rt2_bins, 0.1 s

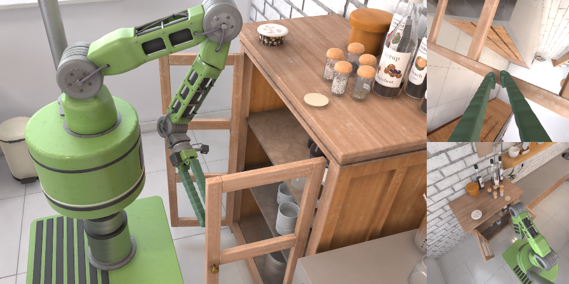R 360 -311 967, 15 -86 -49, 48 -37 80, 14. Camera 136 -1078 1898, 23 75 -62, 96 -28 2

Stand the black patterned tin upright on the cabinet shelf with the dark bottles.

0 131 132 130 129 127 127 230
